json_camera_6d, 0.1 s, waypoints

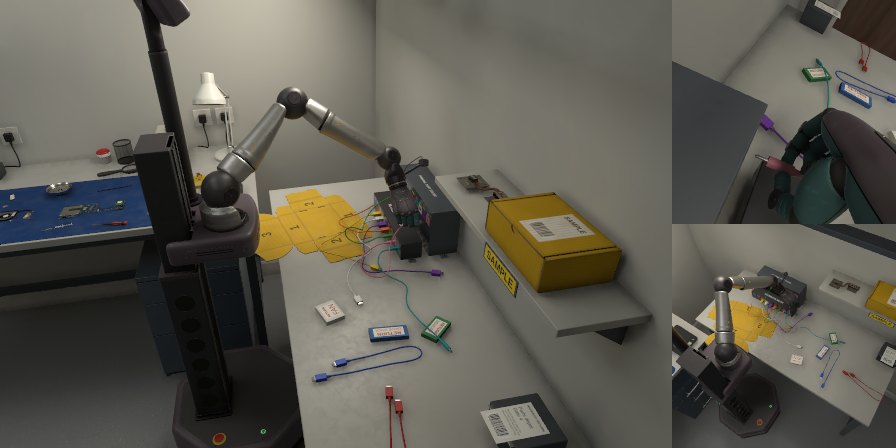R 255 10 1603, 28 80 53, 12 52 -85, 0, tips 18 36 105, 19 55 107, 6 45 63, -10 43 56, -22 42 51. Base. Camera 1819, -4 -85 -53
{"arm": {"position": [0.255, 0.010, 1.603], "rotation": [0.953, -0.300, -0.052, 0.117, 0.520, -0.846], "gripper": 0.000, "thumb": [0.018, 0.036, 0.105], "index": [0.019, 0.055, 0.107], "middle": [0.006, 0.045, 0.063], "ring": [-0.010, 0.043, 0.056], "little": [-0.022, 0.042, 0.051]}, "base": [0.000, 0.000, 0.000]}

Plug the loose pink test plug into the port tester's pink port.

{"arm": {"position": [0.257, 0.005, 1.602], "rotation": [0.940, -0.339, -0.045, 0.144, 0.513, -0.846], "gripper": 0.000, "thumb": [0.020, 0.048, 0.100], "index": [0.022, 0.041, 0.097], "middle": [0.006, 0.045, 0.063], "ring": [-0.010, 0.043, 0.056], "little": [-0.021, 0.041, 0.052]}, "base": [0.000, -0.001, 0.000]}
